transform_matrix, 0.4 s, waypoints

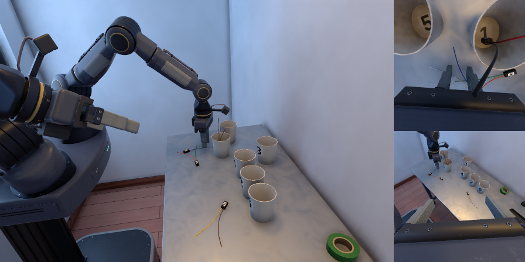R 346 -311 332, 61 50 -62, 73 -66 17, 110. L 553 101 27, -1 1 -100, -38 -93 0, 30. Camera 484 -724 511, 4 89 -46, 99 -10 -9
right matrix: 0.319 0.729 0.605 0.346 0.555 -0.661 0.504 -0.311 0.768 0.175 -0.616 0.332; gripper: 0.110
left matrix: 0.925 -0.379 -0.009 0.553 -0.379 -0.925 0.006 0.101 -0.010 -0.002 -1.000 0.027; gripper: 0.030

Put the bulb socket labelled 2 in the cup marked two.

right matrix: 0.318 0.729 0.606 0.345 0.556 -0.661 0.504 -0.311 0.768 0.176 -0.616 0.333
left matrix: 0.927 -0.375 -0.007 0.553 -0.375 -0.927 0.002 0.101 -0.007 0.001 -1.000 0.013
